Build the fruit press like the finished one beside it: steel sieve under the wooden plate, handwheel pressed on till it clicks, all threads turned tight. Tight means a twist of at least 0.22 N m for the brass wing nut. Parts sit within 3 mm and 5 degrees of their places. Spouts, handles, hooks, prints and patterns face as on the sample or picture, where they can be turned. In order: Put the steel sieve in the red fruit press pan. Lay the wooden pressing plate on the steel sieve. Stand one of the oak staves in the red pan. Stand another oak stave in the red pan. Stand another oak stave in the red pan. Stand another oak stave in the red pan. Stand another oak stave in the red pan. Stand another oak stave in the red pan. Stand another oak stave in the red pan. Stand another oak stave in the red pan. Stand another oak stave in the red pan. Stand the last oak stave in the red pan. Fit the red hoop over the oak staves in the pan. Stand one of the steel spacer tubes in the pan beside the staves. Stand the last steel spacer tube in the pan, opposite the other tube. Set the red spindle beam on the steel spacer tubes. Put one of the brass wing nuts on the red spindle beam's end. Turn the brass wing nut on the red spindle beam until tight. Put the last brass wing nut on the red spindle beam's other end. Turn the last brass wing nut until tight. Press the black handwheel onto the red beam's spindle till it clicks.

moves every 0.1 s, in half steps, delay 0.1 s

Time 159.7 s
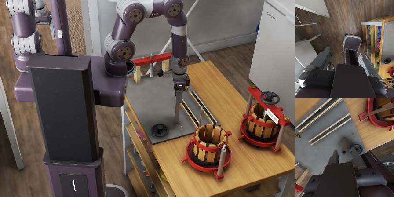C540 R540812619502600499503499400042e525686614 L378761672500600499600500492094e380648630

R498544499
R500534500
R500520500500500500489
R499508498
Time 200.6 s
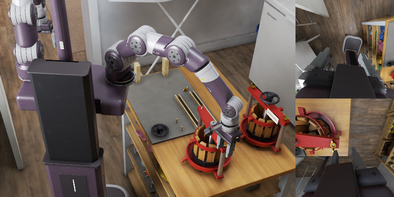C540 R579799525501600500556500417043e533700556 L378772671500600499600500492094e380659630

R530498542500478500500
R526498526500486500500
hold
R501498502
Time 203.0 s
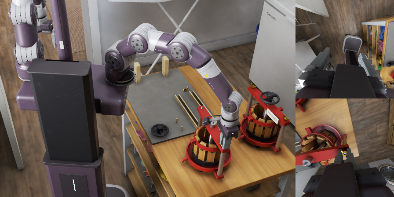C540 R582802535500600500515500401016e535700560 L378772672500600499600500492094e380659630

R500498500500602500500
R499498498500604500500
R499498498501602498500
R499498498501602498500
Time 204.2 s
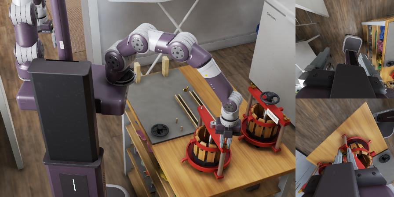C540 R582802535500600500401500514016e535700561 L378772672500600499600500492094e380659630

R499498498500504500532
hold
hold
hold
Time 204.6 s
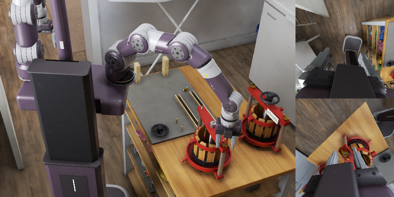C540 R582802534500600500401500515048e535700560 L378772672500600499600500492094e380659630

R495488503 L498500501
R495472503
R496450505500496500500
R496426513500488500500
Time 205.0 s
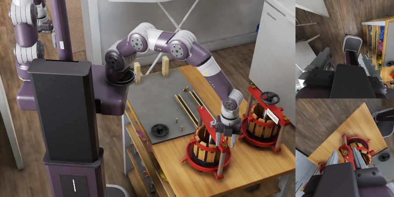C540 R582799535500600500401500515048e535698561 L378772672500600499600500492094e380659630

R493420538500482500500
R489436568500478500500
R484460591500474500500
R482484605502472501500
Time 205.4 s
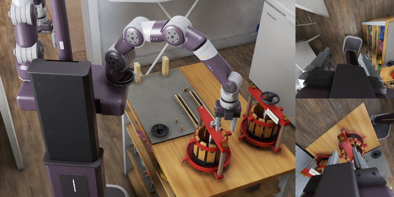C540 R580785544501600499400501502048e530687567 L378772672500600499600500492094e380659630

R481502611501470502500
R481514611501466502500
R482520607502464501500
R481524603502462501500
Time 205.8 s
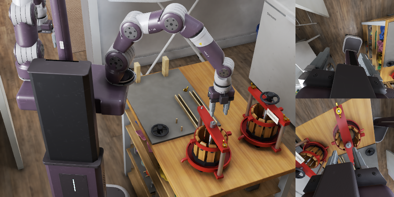C540 R577786567500600499402500479048e527681579 L378772672500600499600500492094e380659630

R483526597502462501469
R484528591502462501500
R483530587502462501500
R484528583501462498500
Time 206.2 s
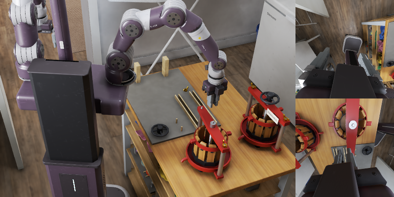C540 R574791586500600500412499453017e528681589 L378772672500600499600500492094e380659630

R486528579501462498500
R486528577502460501500
R485528575502460501500
R485526575502462501500
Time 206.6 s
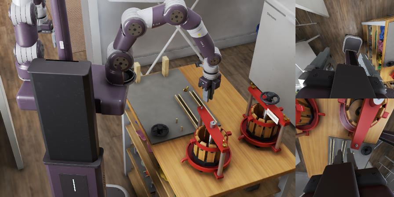C540 R571797603500600500428500431017e529684598 L378772672500600499600500492094e380659630

R485526573502462501500
R487528573500462500500
R487528575501462498500
R485526575502462499500
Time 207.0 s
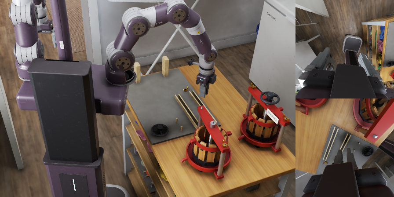C540 R569803618500600499449499414017e530688607 L378772672500600499600500492094e380659630

R485526575502462501500
R486528577502462501500
R485530581502462501500
R484530583501462498500
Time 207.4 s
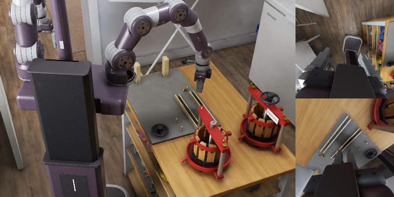C540 R566810635500600500475500403017e531693617 L378772672500600499600500492094e380659630

R483532587501462498500
R482534593502462501500
R483536597502462501500
R483538601502464501500
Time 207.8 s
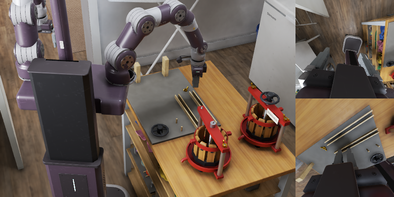C540 R563817654500600499502499400017e530701629 L378772672500600499600500492094e380659630

R481542601502468499500
R481548596502470499500
R482554591502472499500
R485562581502474501500
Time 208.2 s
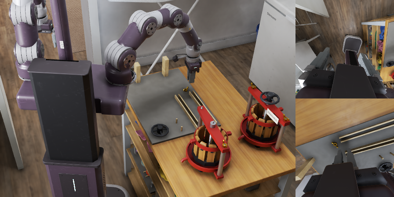C540 R560827675500600499526499403017e528714642 L378773672500600499600500492094e380659630

R489560561502478501500
R492550535502484499500
R496530513502492499500
R498512501
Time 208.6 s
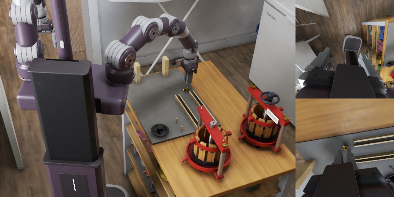C540 R558838686500600499539499408017e526729650 L378773672500600499600500492094e380659630

hold
hold
R498498499
R498500499500496500500
R499502498500494500500
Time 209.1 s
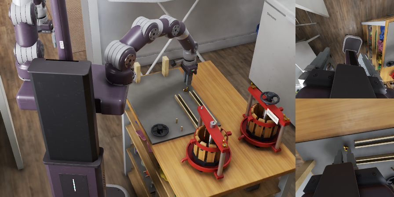C540 R558839686500600500539500408017e526731650 L378772672500600499600500492094e380659630

R499504496500488500500
R499510496501480498500
R499518496501478498500
R499526496500480500500
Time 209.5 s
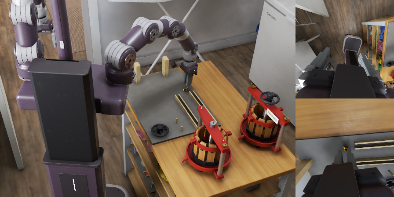C540 R558841686500600500547500412017e526732650 L378772672500600499600500492094e380659630

R499528496500486500500
R499526498
R501518498502498499497
R499508498502500501497
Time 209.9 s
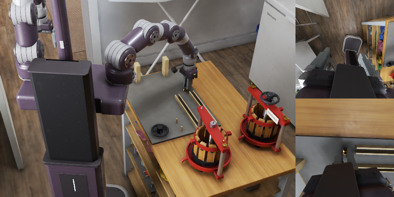C540 R558847685500600500556500417017e527738650 L378772672500600499600500492094e380659630

hold
hold
hold
R498498499501500498486
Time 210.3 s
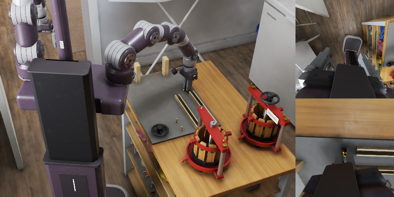C540 R558848685500600500556501417014e527740650 L378772672500600499600500492094e380659630

hold
R498498499500500500500
hold
R499490498
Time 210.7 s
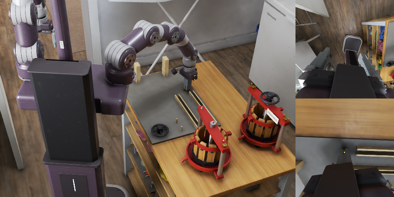C540 R558848685500600500556500417003e527740650 L378772672500600499600500492094e380659630

R499474498
R497452489500508500500
R495428476500522500500
R492418462500532500500
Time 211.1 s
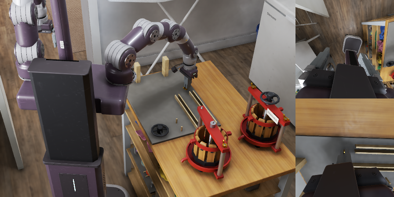C540 R558843684500600501555500416003e527734649 L378773672500600499600500492094e380659630

R492424454498536501500
R491436452498538501500
R492444454499540502500
R492450456499538502500
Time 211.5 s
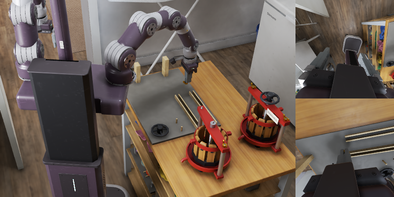C540 R557828676501600500532500405003e526716645 L378772672500600499600500492094e380659630

R493456459499538502500
R492458462500538500500
R492460464500538500500
R492460462498538501500
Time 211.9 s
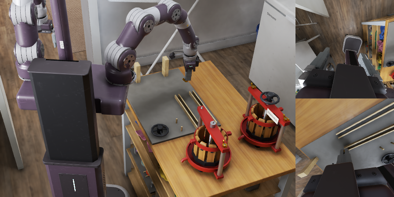C540 R556819668500600501504501400003e525705639 L378772672500600499600500492094e380659630

R492460464498538501500
R492462464500538500500
R492462464500538500500
R490458462499538502500
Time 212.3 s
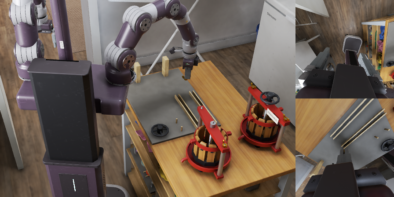C540 R554811661501600500477500403003e523696634 L378773672500600499600500492094e380659630

R490456462499538502500
R489454457500538500500
R489450453500536500500
R486444448500536500500
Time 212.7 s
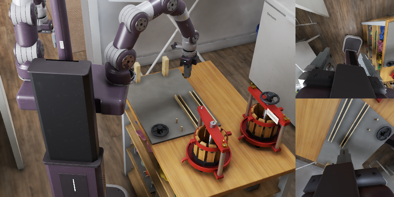C540 R553802653500600501450501413003e520688628 L378773672500600499600500492094e380659630

R484438446499536502500
R484442448498530501500
R487456459498522501500
R493472475500512500500
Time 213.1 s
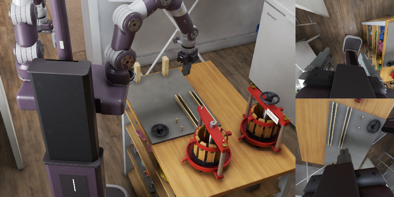C540 R550790642500600501430501429003e514677619 L378772672500600499600500492094e380659630

R497488489500506500500
hold
hold
hold
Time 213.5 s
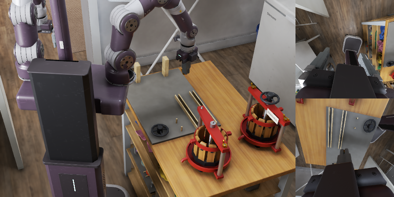C540 R549787639500600500426500433003e512675616 L378772672500600499600500492094e380659630

B497499500
B488494500
B475488501
B462483501
